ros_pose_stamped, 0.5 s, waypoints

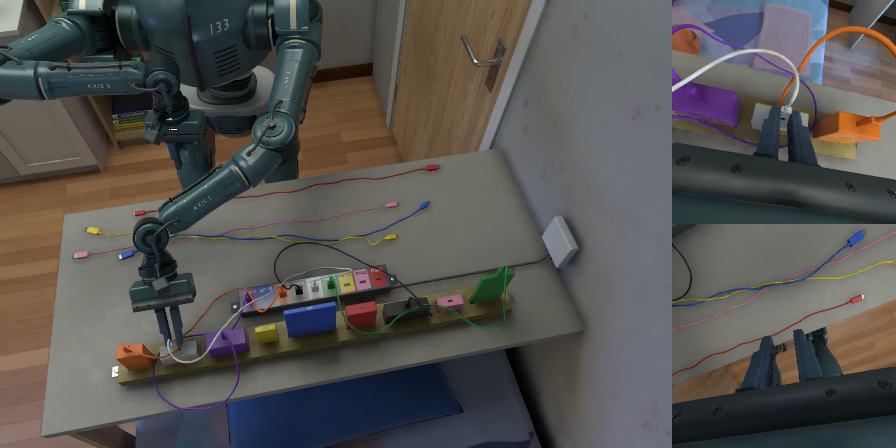R 334 -22 188, 18 -1 -98, 0 -100 1, 23. L 690 -21 91, 69 12 -71, 17 -98 0, 10. Base. Camera 1039 288 1052, -53 1 -85, 2 100 0
right_pose: {position: {x: 0.3341, y: -0.0220, z: 0.1885}, orientation: {x: 0.996, y: 0.001, z: 0.092, w: 0.004}}
right_gripper: {position: 0.0232}
left_pose: {position: {x: 0.6903, y: -0.0212, z: 0.0912}, orientation: {x: -0.921, y: -0.081, z: -0.380, w: 0.032}}
left_gripper: {position: 0.0103}
base: {forward: 0.0000, left: 0.0000, turn_left: 0.000}

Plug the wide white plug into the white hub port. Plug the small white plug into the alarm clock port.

right_pose: {position: {x: 0.3341, y: -0.0219, z: 0.1885}, orientation: {x: 0.996, y: 0.001, z: 0.092, w: 0.004}}
left_pose: {position: {x: 0.6889, y: -0.0212, z: 0.0614}, orientation: {x: -0.923, y: -0.082, z: -0.374, w: 0.030}}
left_gripper: {position: 0.0003}
base: {forward: 0.0000, left: 0.0001, turn_left: 0.000}
